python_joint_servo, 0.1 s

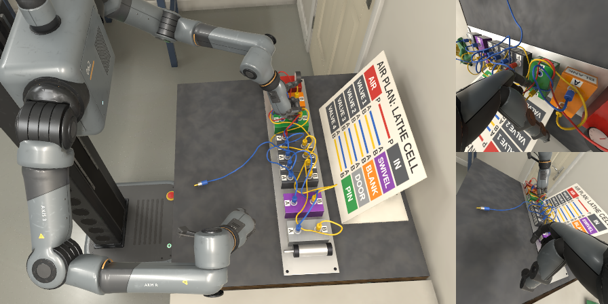R joints -10 49 11 98 -97 75 117, 438 -345 121, 0 1 -100, 57 82 1, 39, tips 17 8 115, 27 84 117, 6 44 75, -13 40 66. L joints 31 25 -28 85 -154 64 94, 651 97 102, 74 39 -55, 0 81 58, 69, tips 17 13 122, 29 -103 124, 6 -43 75, -13 -40 66. Torso joints 722. Base. Camera 453 -736 1137, -2 54 -84, 100 -3 -5
right.servo_j([-0.181, 0.853, 0.196, 1.710, -1.699, 1.313, 2.049])
right.gripper.move(0.039)
right.move_thumb(0.017, 0.008, 0.115)
right.move_index(0.027, 0.084, 0.117)
right.move_middle(0.006, 0.044, 0.075)
right.move_ring(-0.013, 0.040, 0.066)
left.servo_j([0.542, 0.439, -0.482, 1.483, -2.681, 1.112, 1.643])
left.gripper.move(0.069)
left.move_thumb(0.017, 0.013, 0.122)
left.move_index(0.029, -0.103, 0.124)
left.move_middle(0.006, -0.043, 0.075)
left.move_ring(-0.013, -0.040, 0.066)
torso.move(0.722)
base.move(0.000, 0.000, 0.000)

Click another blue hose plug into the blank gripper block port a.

right.servo_j([-0.180, 0.853, 0.195, 1.709, -1.699, 1.313, 2.049])
right.gripper.move(0.040)
left.servo_j([0.549, 0.435, -0.481, 1.469, -2.682, 1.105, 1.638])
left.gripper.move(0.071)
left.move_index(0.030, -0.107, 0.123)
left.move_middle(0.006, -0.044, 0.074)
left.move_ring(-0.013, -0.041, 0.066)
